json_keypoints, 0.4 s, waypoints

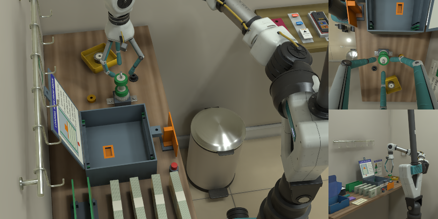R 543 -316 146, 0 0 -100, 94 -35 0, 48, tips 0 -31 199, 26 15 199, -26 15 199. Base. Camera 495 790 1276, -5 -64 -77, -100 4 4
{"arm": {"points": [543.1, -315.7, 266.4, 511.4, -304.1, 146.3, 575.4, -328.0, 146.5], "thumb": [0.0, -30.8, 199.2], "index": [26.4, 15.0, 199.3], "middle": [-26.4, 15.4, 199.3]}, "base": [0.0, 0.0, 0.000]}

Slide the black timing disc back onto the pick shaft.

{"arm": {"points": [516.0, -384.1, 260.4, 489.6, -374.3, 140.4, 542.4, -394.0, 140.4], "thumb": [0.0, -24.6, 199.1], "index": [20.5, 12.0, 199.3], "middle": [-20.4, 12.4, 199.2]}, "base": [0.0, -0.1, 0.000]}
